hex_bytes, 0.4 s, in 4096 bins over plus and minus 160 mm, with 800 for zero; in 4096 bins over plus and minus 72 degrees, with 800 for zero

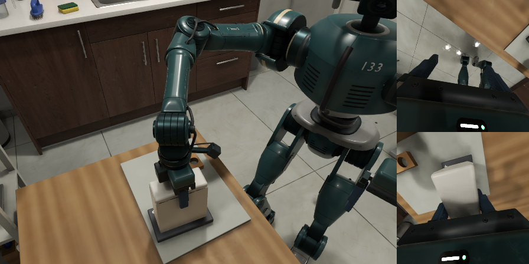R -42 572 398, 2 100 1, 38 0 -92, 58. L 334 455 251, 0 100 0, -74 0 67, 110. Base. Camera 705, 1 68 73, 100 -1 0

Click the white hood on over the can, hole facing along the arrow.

80080288480080080096E800800800800800800000800800800
